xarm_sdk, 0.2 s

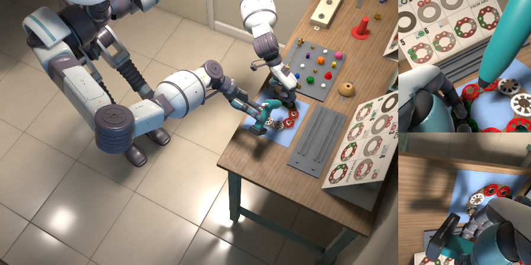R 740 187 163, 99 2 -10, -10 54 -83, 39, tips 25 50 153, 33 96 156, 5 121 154. L 703 380 33, 4 -16 -99, -97 -24 0, 4, tips 24 -39 133, 27 -72 136, 8 -55 82. Base. Camera 1204 -448 1476, -39 29 -88, 70 71 -8
right.set_servo_cartesian([740.5, 187.0, 163.0, -97.0, 32.8, -92.4])
right.set_gripper_position(276)
right.move_thumb(24.8, 49.6, 153.2)
right.move_index(33.4, 96.5, 155.5)
right.move_middle(4.9, 121.0, 154.3)
left.set_servo_cartesian([703.1, 379.6, 33.4, 180.0, -9.5, -76.2])
left.set_gripper_position(29)
left.move_thumb(24.4, -38.8, 133.5)
left.move_index(27.3, -71.7, 135.5)
left.move_middle(8.4, -54.8, 82.2)
base.move(0.0, 0.0, 0.0)

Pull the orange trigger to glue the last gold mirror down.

right.set_servo_cartesian([744.4, 166.8, 153.4, -96.1, 40.9, -96.8])
right.set_gripper_position(171)
right.move_thumb(31.3, 71.7, 144.2)
right.move_index(30.6, 72.8, 150.9)
right.move_middle(4.9, 120.8, 154.3)
left.set_servo_cartesian([702.5, 378.8, 17.4, 180.0, -9.6, -75.7])
left.set_gripper_position(0)
left.move_thumb(24.2, -42.1, 132.2)
left.move_index(27.1, -68.9, 134.7)
left.move_middle(8.5, -54.8, 81.4)
base.move(0.0, 0.2, 0.0)
